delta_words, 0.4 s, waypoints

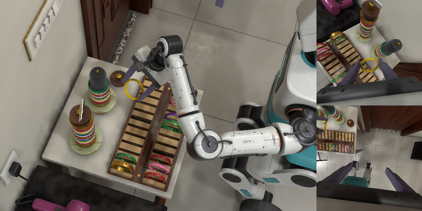R 284 1133 1013, 0 100 0, 34 0 94, 128. L -1 1347 752, -39 92 -4, -66 -25 71, 70. Base. Camera 1531, 5 89 46, 100 -6 0

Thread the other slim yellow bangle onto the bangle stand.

R right 0 L left 51 up 55 away 17 tipnear 15 cw 13 tipleft 19 close 9 B500500500
